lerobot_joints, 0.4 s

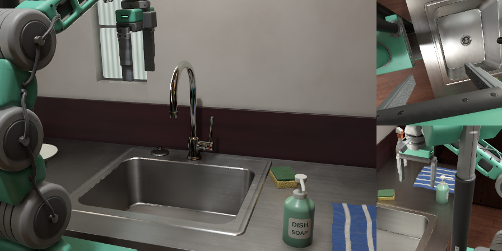R joints -81 -13 21 63 1 107 79, 118 365 392, 0 1 -100, -1 100 1, 110. Torso joints 522. Camera 583 -576 577, -33 90 -30, 94 34 -2
{"j1.pos": -80.8, "j2.pos": -12.7, "j3.pos": 21.2, "j4.pos": 63.3, "j5.pos": 0.7, "j6.pos": 107.4, "j7.pos": 79.4, "grip.pos": 100, "t1.pos": 521.9}

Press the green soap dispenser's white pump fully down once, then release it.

{"j1.pos": -67.8, "j2.pos": -15.6, "j3.pos": 23.6, "j4.pos": 67.7, "j5.pos": 1.7, "j6.pos": 98.1, "j7.pos": 59.8, "grip.pos": 51, "t1.pos": 521.8}
